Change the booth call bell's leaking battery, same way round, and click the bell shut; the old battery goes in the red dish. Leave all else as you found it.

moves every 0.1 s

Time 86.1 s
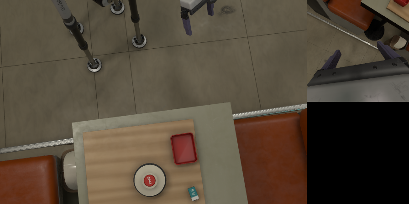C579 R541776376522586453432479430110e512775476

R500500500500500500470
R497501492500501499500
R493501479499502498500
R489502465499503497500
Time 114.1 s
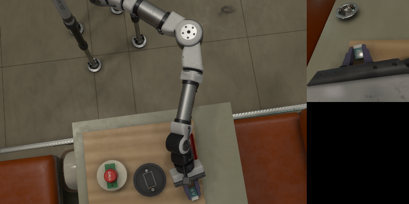C579 R537807226528557423406500465025e529764360

hold
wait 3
R498487501
R493474502
R479469507
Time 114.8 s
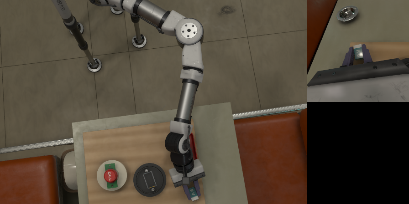C579 R536802226528557423406500465025e529761360

R464474512
R454482515500501500500e500482506
R450488516
R448491516
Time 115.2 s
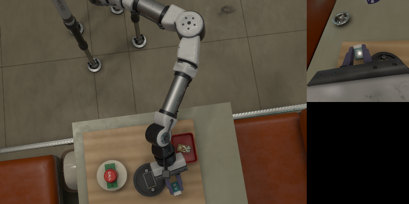C579 R518793232528557423406500466025e529754362

R449492516
R457497514500501500500
R467503510
R481508505
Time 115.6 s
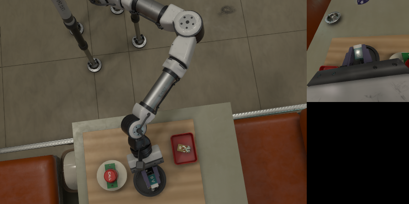C579 R499792238527557423406500467025e528752361

R493510502
R499507501
R500503500
hold
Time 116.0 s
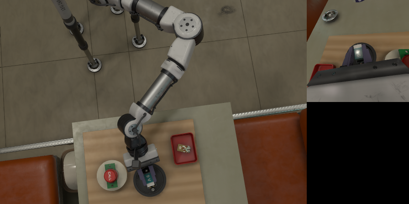C579 R497795239527557423406500467025e528753360

hold
R501500500
hold
hold
hold
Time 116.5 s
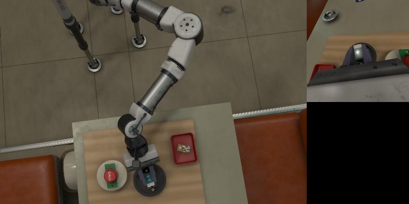C579 R498795238527557423406500467025e528754360

R500510500e500502499
R500519500e501507499
R500519500
R500514500
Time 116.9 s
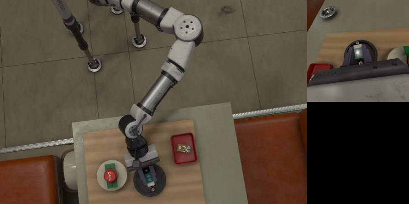C579 R498801238527557423406499467025e528756360

R500510500
R500508500
R500505500
hold
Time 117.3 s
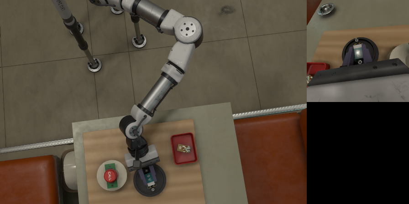C579 R498804238527557423406499467025e528758359

hold
R500501500501500500513
hold
hold
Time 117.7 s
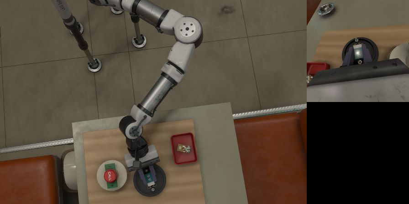C579 R498804238527558423406500467029e528758359

hold
hold
hold
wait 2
R500488500499500500514
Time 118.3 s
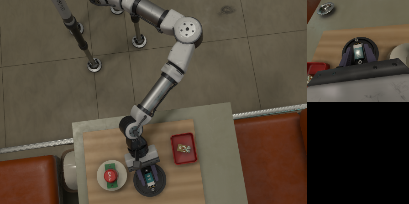C579 R498804238527558423406500467038e528758359

R498476501
R490467504500502500500
R480465507501505500500e497476504
R468470511500506500500e495477502
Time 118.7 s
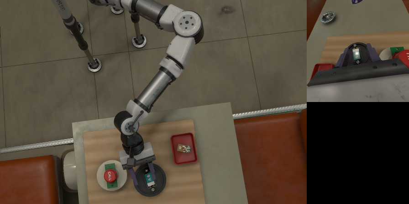C579 R492790241523558422404500471052e528751361

R460478514500506500500
R456484515500506500500
R456485515500506500500
R456488515500506500500
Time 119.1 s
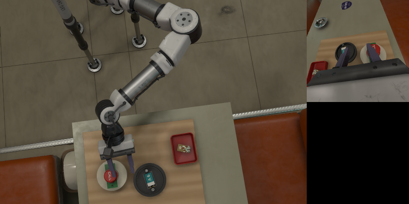C579 R473783247517557420402500480052e525745360

R458494514500505500500
R472506509501504500500
R486516504501504500500e499504496
R495514501
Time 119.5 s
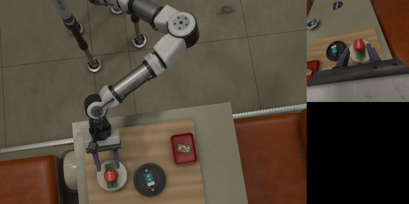C579 R462786250512558419401500486052e523745356

hold
hold
hold
R501500500
hold
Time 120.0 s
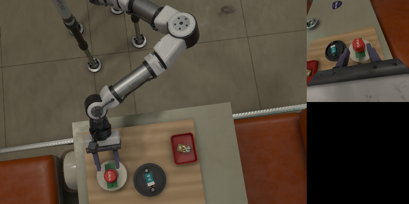C579 R462787250512558419401500486052e523745356

hold
hold
R500510501
R499520501499499499500
R499523500
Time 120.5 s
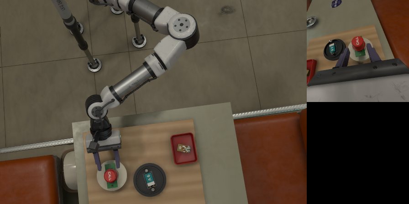C579 R462791251512557419401500485052e523747356

R500520500
R500516500
R500511500
R500506500
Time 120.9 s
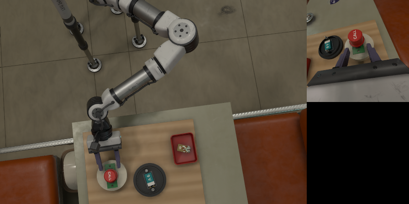C579 R462798250513557419401501485052e523752354

hold
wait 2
R500500500500500500472
hold
hold
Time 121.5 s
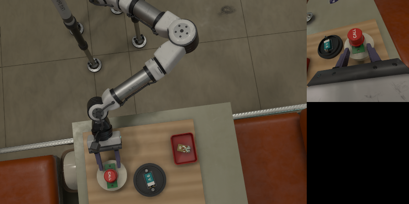C579 R462798251513557419401500485051e524752354

hold
hold
hold
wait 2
R502486500500499500500e499489503
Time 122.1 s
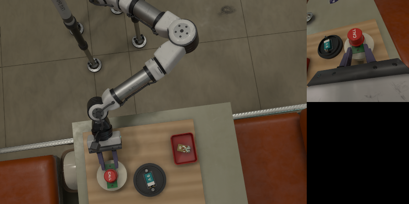C579 R462798251513557419401500485035e524752354

R508474499500498500500e499482506
R524476497500496500500e504485512
R541486494500493500500
R551499493500491500500
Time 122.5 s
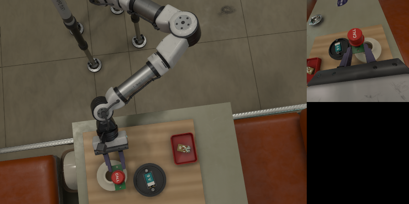C579 R469790250517557420402501480035e525747359

R553508493500491500500
R548514494499492500500
R540516495499493500500e508509509
R524516497
